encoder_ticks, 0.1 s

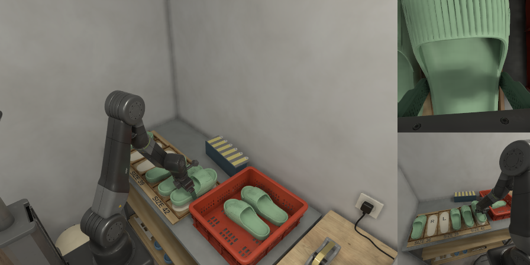R joints -19 35 114 -12 17 30, 476 61 79, 25 2 -97, 0 -100 -2, 98. Torso joints 486. Base. Camera -20 -688 1034, 51 65 -56, 78 -63 -3
1833,2451,3348,1910,2240,2392,98,486,0,0,2048

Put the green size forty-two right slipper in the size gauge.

1840,2492,3324,1959,2251,2341,88,486,0,0,2048
